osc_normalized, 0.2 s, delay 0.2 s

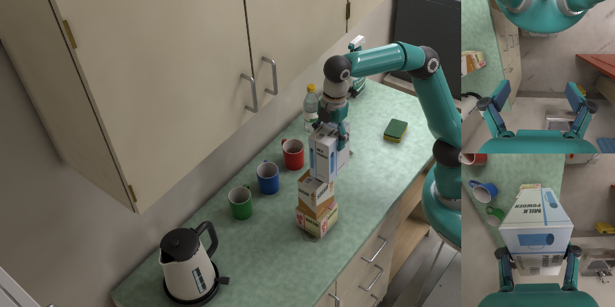R 380 -438 389, 17 1 -99, -1 100 0, 68. L 304 -22 456, 0 0 -100, 0 100 0, 96. Camera 1307 178 1488, -47 -53 -71, -65 75 -12

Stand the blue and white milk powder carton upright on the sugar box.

[0.036, -0.047, -0.006, 0.000, 0.000, 0.000, -0.22, 0.000, 0.000, 0.000, 0.000, 0.000, 0.000, -1.00]
